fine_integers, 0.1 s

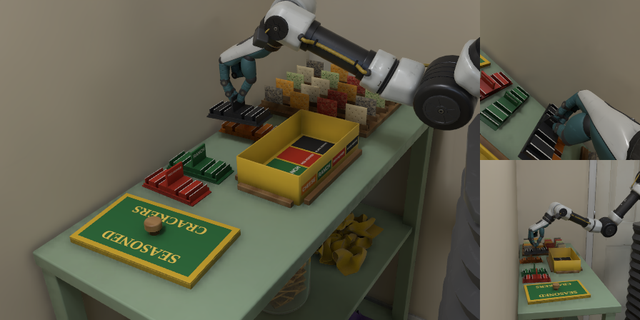R 590 -361 121, 9 -1 -100, 99 -11 9, 0, tips 16 39 123, 23 52 125, 6 50 125, -10 41 57, -21 41 53. Base. Camera 186 629 589, 33 -80 -50, -93 -35 -5
58960,-36056,12100,22921,20470,896,0,1558,3906,12300,2298,5185,12465,613,5010,12520,-969,4083,5738,-2149,4062,5251,0,0,0

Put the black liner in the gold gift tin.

54390,-37194,13637,23320,20071,815,0,2255,8357,9167,1741,2825,11081,312,2483,10697,-968,4164,5669,-2149,4149,5075,5,7,1
